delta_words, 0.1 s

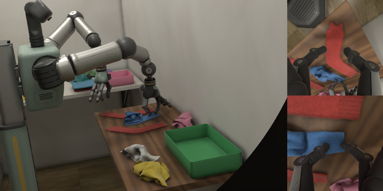R -14 660 1977, 0 100 0, 81 0 59, 22, tips 0 -21 145, 23 103 129, 0 19 146, -23 103 129. L -267 578 2065, 0 100 -1, 48 0 88, 36, tips 0 28 145, 23 -102 129, 0 -26 147, -23 -103 129. Base. Camera 686, -3 27 96, 100 9 0

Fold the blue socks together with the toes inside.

R left 1 down 3 open 1t500500500i500500500m500501501r500500500 L right 0 close 1t500500500i500500500m500500500r500500501 B500500500
